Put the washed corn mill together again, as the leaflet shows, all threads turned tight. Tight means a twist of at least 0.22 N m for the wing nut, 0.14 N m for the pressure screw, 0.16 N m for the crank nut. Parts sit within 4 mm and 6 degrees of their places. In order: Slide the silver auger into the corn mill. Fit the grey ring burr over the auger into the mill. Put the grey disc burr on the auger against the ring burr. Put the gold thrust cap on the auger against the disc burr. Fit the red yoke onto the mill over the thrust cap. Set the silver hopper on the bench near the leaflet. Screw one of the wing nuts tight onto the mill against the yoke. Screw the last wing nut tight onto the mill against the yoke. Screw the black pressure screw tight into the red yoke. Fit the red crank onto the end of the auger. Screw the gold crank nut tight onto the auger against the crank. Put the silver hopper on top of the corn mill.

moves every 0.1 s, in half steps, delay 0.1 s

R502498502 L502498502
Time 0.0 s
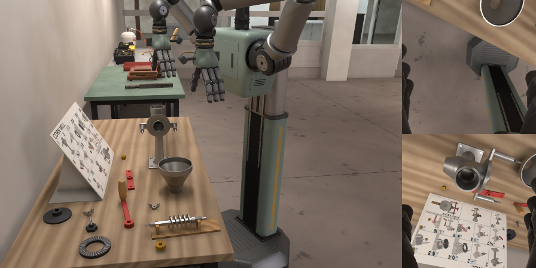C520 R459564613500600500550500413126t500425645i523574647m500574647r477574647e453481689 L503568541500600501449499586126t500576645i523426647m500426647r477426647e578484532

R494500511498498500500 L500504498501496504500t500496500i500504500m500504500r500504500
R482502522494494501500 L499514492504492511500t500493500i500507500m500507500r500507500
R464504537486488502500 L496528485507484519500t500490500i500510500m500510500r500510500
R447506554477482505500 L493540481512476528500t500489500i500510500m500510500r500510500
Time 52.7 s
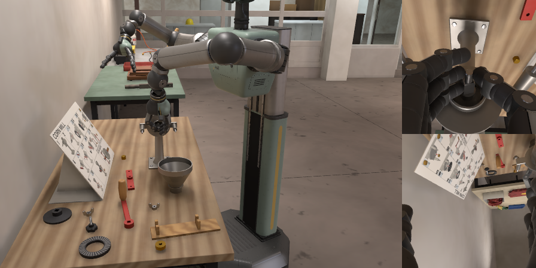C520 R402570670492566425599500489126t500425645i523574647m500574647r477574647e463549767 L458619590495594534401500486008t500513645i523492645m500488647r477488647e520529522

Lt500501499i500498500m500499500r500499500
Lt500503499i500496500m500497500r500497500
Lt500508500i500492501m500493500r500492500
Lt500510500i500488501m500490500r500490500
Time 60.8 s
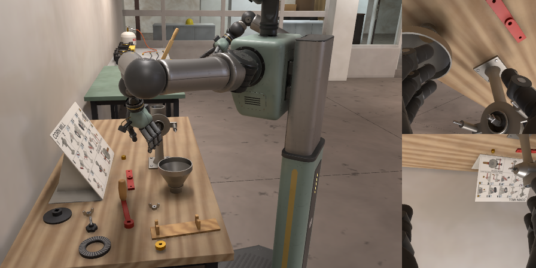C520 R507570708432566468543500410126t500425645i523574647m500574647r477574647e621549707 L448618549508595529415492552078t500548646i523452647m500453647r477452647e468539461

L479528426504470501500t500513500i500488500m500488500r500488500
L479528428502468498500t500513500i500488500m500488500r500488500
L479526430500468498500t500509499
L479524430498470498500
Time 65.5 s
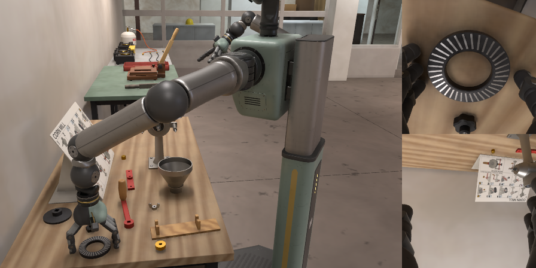C520 R507570708432566468543500410126t500425645i523574647m500574647r477574647e621549707 L423665467501600501406501465104t500562644i523440646m500440647r477440647e482551450

Lt500500501
Lt500495501i500502500m500501500r500501500
Lt500493501i500506501m500505500r500504500
Lt500494500i500506500
Li500506500m500505500r500504500
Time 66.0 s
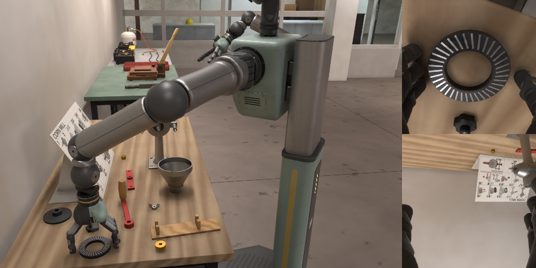C520 R507570708432566468543500410126t500425645i523574647m500574647r477574647e621549707 L423665467501600501406501465101t500561645i523442647m500442647r477442647e482551450

Li500505500m500505500r500504500
Lt500497500i500506500m500505500r500504500
Lt500497500i500506500m500505500r500505500
Lt500496500i500506500m500505500r500505500
Lt500495500i500506500m500501500r500505500
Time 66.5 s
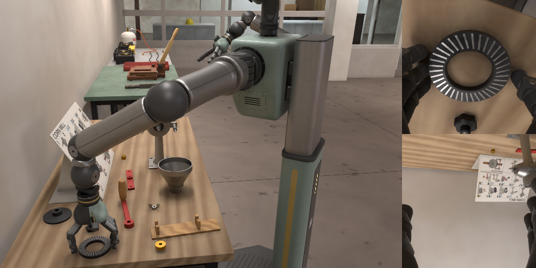C520 R507570708432566468543500410126t500425645i523574647m500574647r477574647e621549707 L423665467501600501406501465092t500558645i523449646m500448647r477447647e482551450

Lt500495500i500506500r500505500
Lt500495500i500506500m500499500r500505500
Lt500500501i500506500r500505500
Li500501500r500505500
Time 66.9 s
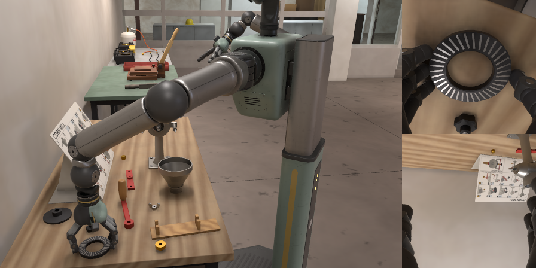C520 R507570708432566468543500410126t500425645i523574647m500574647r477574647e621549707 L423665467501600501406501465088t500554644i523454646m500448646r477453647e482551450

Lt500501500r500505500
Lt500494500i500502500m500502500r500501500
Lt500484500i500507500m500507500r500504500
Lt500476499i500511500m500511500r500509499
Lt500475498i500513499m500512500r500512499
Lt500475498i500515499m500513500r500513499
Lr500513499
hold
Lm500513500
hold
L502496500
L502484500
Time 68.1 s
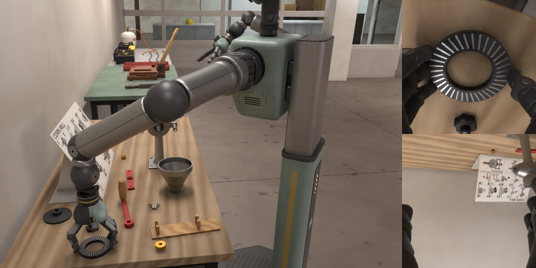C520 R507570708432566468543500410126t500425645i523574647m500574647r477574647e621549707 L423665467501600501406501465085t500552645i523455646m500450646r477455646e481551451

L500468500
L502454500
L503444507506502501500
L506440527516504500500
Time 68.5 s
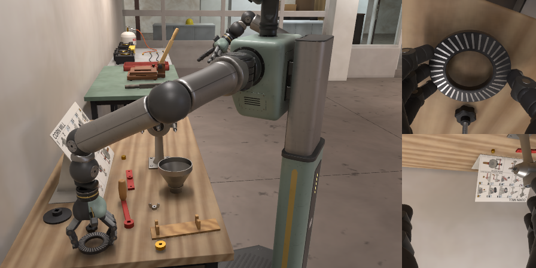C520 R506570708432566468543500410126t500425645i523574647m500574647r477574647e621549707 L423660467501600501406501465085t500552645i523455646m500450646r477455646e484550449

L513442549524506500500
L515446571533508497500
L518450590541508494500
L519454600548506489500
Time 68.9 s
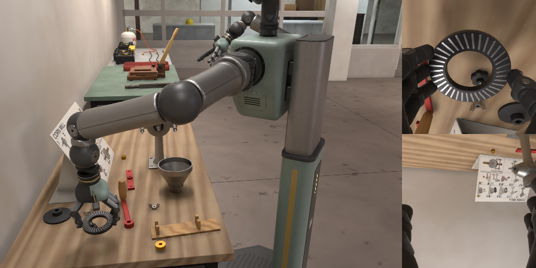C520 R507570708432566468543500410126t500425645i523574647m500574647r477574647e621549707 L425648478502598518405508470085t500552645i523455646m500450646r477455646e490550446

L520456604549502483500
L522460605548498477500
L524464605549496471500
L528464606548490467500
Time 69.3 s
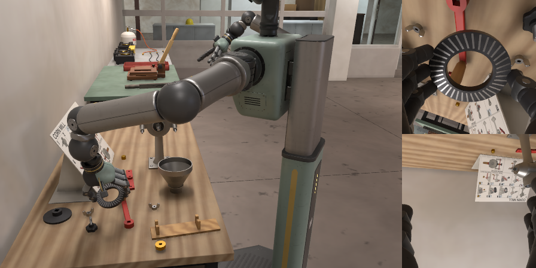C520 R507570708432566468543500410126t500425645i523574647m500574647r477574647e621549707 L430639500513585550407528477085t500552645i523455646m500450646r477456646e488550447

L530466604544486462500
L535466601541482460500
L539468601537478457500
L543470600535474457500
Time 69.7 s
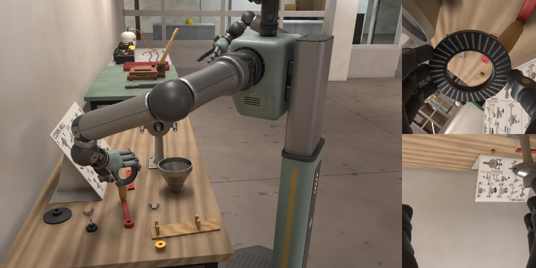C520 R507570708432566468543500410126t500425645i523574647m500574647r477574647e621549707 L436631524527559576421559482085t500552645i523455646m500450646r477456646e484550449

L547472598533470457500
L553472599531466458500
L557474600530464460500
L557474602530462464500
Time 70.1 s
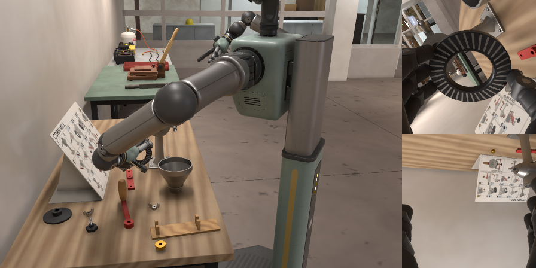C520 R507570708432566468543500410126t500425645i523574647m500574647r477574647e621549707 L446625546523531592448584485085t500552645i523455646m500450646r477456646e487551447

L553478601527462468500
L545484604527464472500e444524536
L533488600522466477500e435546551
L518494590517472482500
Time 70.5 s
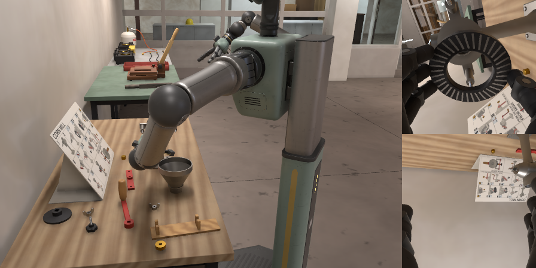C520 R507570708432566468543500410126t500425645i523574647m500574647r477574647e621549707 L457620569502509600473596492085t500552645i523455646m500450646r477456646e481554451

L505496574512482490500
L498498554
L496498536502496498500
L500498516
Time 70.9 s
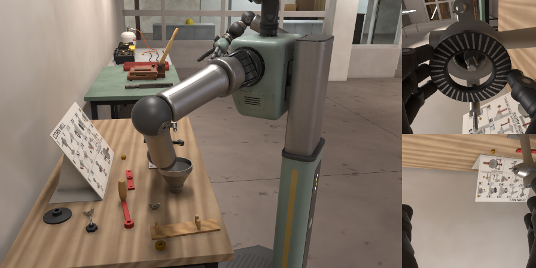C520 R507570708432566468543500410126t500425645i523574647m500574647r477574647e621549707 L458620586488501599482598497085t500553645i523455646m500450646r477456646e470563461

hold
L502498498
hold
hold
L501498504
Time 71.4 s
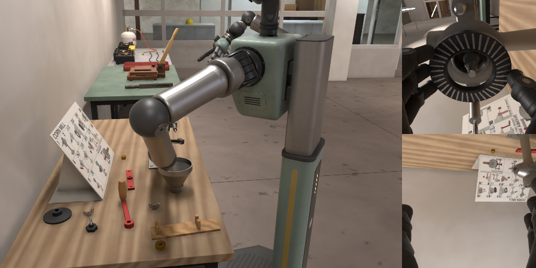C520 R507570708432566468543500410126t500425645i523574647m500574647r477574647e621549707 L458620588487500599483598498085t500553645i523455646m500450646r477456646e469565462

L500500510502500500500
L500500516502498500500
L499500520502496500500
L501498520
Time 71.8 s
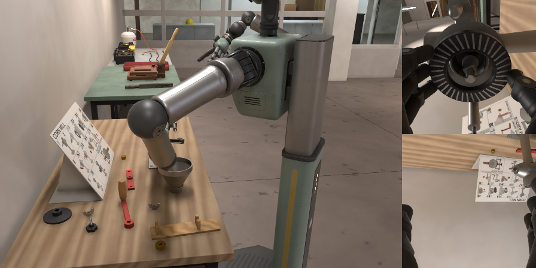C520 R507570708432566468543500410126t500425645i523574647m500574647r477574647e621549707 L458620591486499599483598498085t500553645i523455646m500450646r477456646e468566464

L499498518502500500500
L498496516
L500496514
L500498510
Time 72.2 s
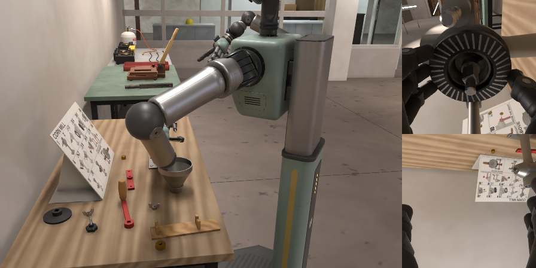C520 R507570708432566468543500410126t500425645i523574647m500574647r477574647e621549707 L457620595486498599483598499085t500553645i523455646m500450646r477456646e465569468

L501498506
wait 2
L500498500t500487500i500507500m500506500r500506500
Lt500499500i500500501m500500501r500500501
Lt500501500i500499500m500499500r500499500
Lr500499500
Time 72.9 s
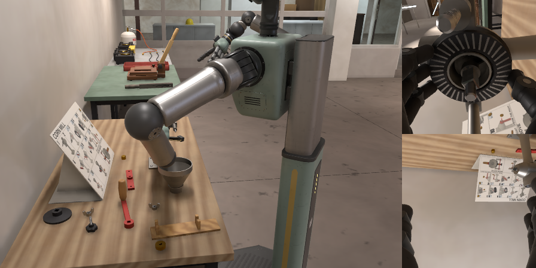C520 R507570708432566468543500410126t500425645i523574647m500574647r477574647e621549707 L457620596486499599483599499087t500554644i523454647m500449647r477455647e465569469

Lt500500501i500499500m500499500
Lt500501500i500499500m500498500r500499500
Lt500504500i500494500m500495500r500495500
Lt500506500i500490500m500492500r500489500
Lt500508500i500487500m500490500r500487500
Lt500505500i500491500m500493500r500490500
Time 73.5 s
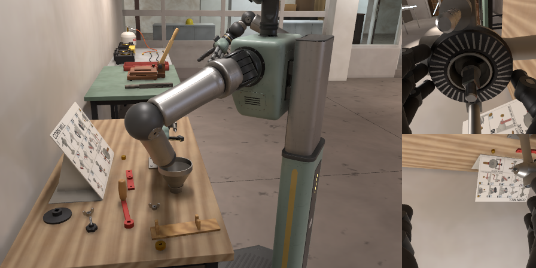C520 R507570708432566468543500410126t500425645i523574647m500574647r477574647e621549707 L457620597486498599483598499096t500558645i523449647m500445647r477450647e464569469

Lt500502500m500497500
Lm500501500
hold
hold
hold
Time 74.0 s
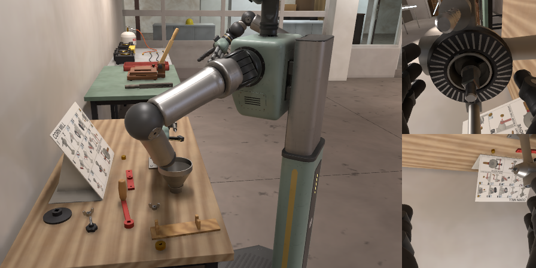C520 R507570708432566468543500410126t500425645i523574647m500574647r477574647e621549707 L457620596486498599483598499105t500562645i523440647m500439647r477441647e464569469

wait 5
L505500483
L508500465
L510498447
L512498439
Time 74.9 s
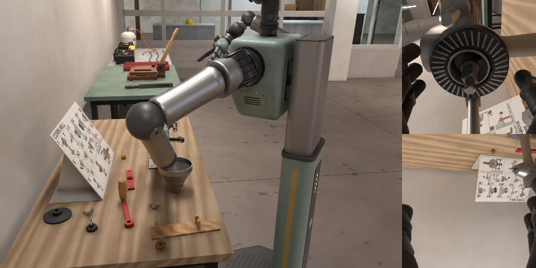C520 R507570708432566468543500410126t500425645i523574647m500574647r477574647e621549707 L457620593486499599483598499105t500562645i523440647m500440647r477441647e466568466

L510500447
L506498462
L503498480
hold
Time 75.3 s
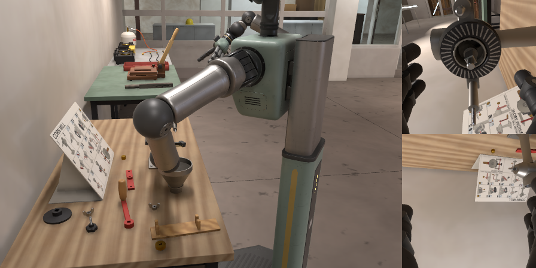C520 R507570708432566468543500410126t500425645i523574647m500574647r477574647e621549707 L459620582486499599483598499105t500562645i523440647m500440647r477441647e472564459

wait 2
Li500499500r500499500
Lt500502501i500493499m500498500r500493499
Lt500507501i500478495m500494500r500481496
Lt500509501i500471491m500489500r500469490
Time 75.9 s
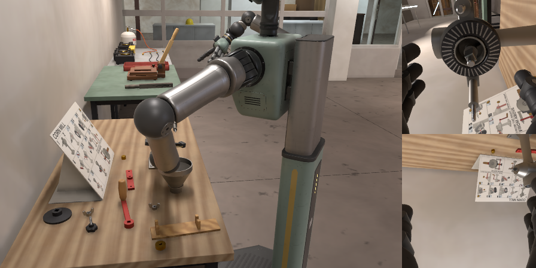C520 R507570708432566468543500410126t500425645i523574647m500574647r477574647e621549707 L459620582486498599483598499105t500562645i523439647m500439647r477439647e473563459

Lt500509501i500466485m500489500r500468486
Lt500508500i500476486r500478488
Lt500505499m500497500
Li500496496r500494496
